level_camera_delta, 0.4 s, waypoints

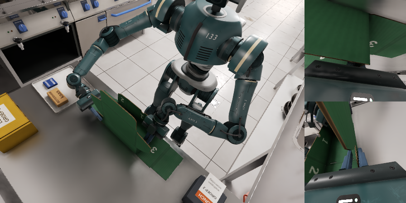R -136 744 452, 68 42 -60, -66 2 -75, 18. L 69 772 345, -37 82 -43, 75 0 -66, 2. Base. Camera 806, 10 79 60, 99 -13 0

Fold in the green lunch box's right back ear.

R478511548520501525510 L501503501499499500498 B500500500
